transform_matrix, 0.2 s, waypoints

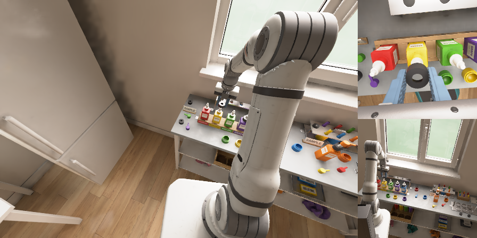R 576 -14 182, 0 0 -100, -25 -97 0, 32. Base. Camera -2 159 750, 61 7 -79, 12 -99 0
matrix: 0.967 -0.254 -0.003 0.576 -0.254 -0.967 0.000 -0.014 -0.003 0.001 -1.000 0.182; gripper: 0.032
base: 0.000 0.000 0.000

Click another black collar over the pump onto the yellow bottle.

matrix: 0.967 -0.254 -0.002 0.575 -0.254 -0.967 0.000 -0.013 -0.002 0.000 -1.000 0.172; gripper: 0.000
